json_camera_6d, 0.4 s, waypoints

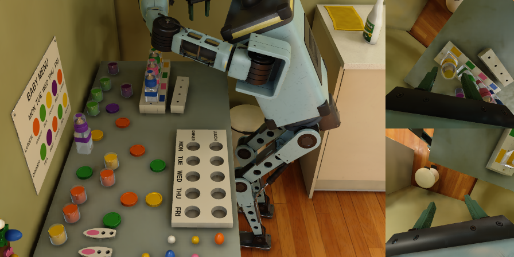R 29 -506 1982, 1 77 63, -86 33 -39, 69. L -155 -385 1865, 0 78 63, 46 56 -69, 57. Base. Camera 1050, 0 -78 -63
{"right": {"position": [0.029, -0.506, 1.982], "rotation": [0.510, 0.541, -0.669, -0.860, 0.328, -0.390], "gripper": 0.069}, "left": {"position": [-0.155, -0.385, 1.865], "rotation": [0.886, -0.296, 0.356, 0.463, 0.558, -0.689], "gripper": 0.057}, "base": [0.000, 0.000, 0.000]}

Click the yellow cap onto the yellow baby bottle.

{"right": {"position": [0.029, -0.505, 1.982], "rotation": [0.510, 0.540, -0.669, -0.860, 0.328, -0.390], "gripper": 0.069}, "left": {"position": [-0.106, -0.399, 1.819], "rotation": [0.886, -0.296, 0.357, 0.463, 0.557, -0.689], "gripper": 0.080}, "base": [0.000, 0.000, 0.000]}
